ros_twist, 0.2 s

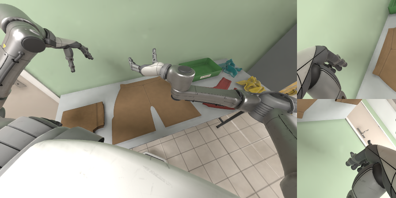R 544 209 1171, 78 61 15, -53 77 -34, 104, tips 9 -10 133, 25 112 135, 7 113 135, -11 113 131. L 433 517 1136, 0 0 -100, -100 0 0, 104, tips 9 10 133, 25 -112 135, 7 -113 135, -11 -113 131. Base. Head 20 54. Camera 123 28 1456, 54 20 -82, 35 -94 0

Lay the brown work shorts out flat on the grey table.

right_twist: {linear: {x: -0.036, y: -0.018, z: -0.256}, angular: {x: -0.04, y: 2.00, z: -0.56}}
right_gripper: {position: 0.104}
right_thumb: {thumb_x: 0.000, thumb_y: 0.000, thumb_z: 0.000}
right_index: {index_x: 0.000, index_y: 0.000, index_z: 0.000}
right_middle: {middle_x: 0.000, middle_y: 0.000, middle_z: 0.000}
right_ring: {ring_x: 0.000, ring_y: 0.000, ring_z: 0.000}
left_twist: {linear: {x: 0.000, y: 0.000, z: 0.000}, angular: {x: 0.00, y: 0.00, z: 0.00}}
left_gripper: {position: 0.104}
left_thumb: {thumb_x: 0.000, thumb_y: 0.000, thumb_z: 0.000}
left_index: {index_x: 0.000, index_y: 0.000, index_z: 0.000}
left_middle: {middle_x: 0.000, middle_y: 0.000, middle_z: 0.000}
left_ring: {ring_x: 0.000, ring_y: 0.000, ring_z: 0.000}
cmd_vel: {linear: {x: 0.000, y: 0.000}, angular: {z: 0.00}}
head: {pan: 0.00, tilt: 0.00}
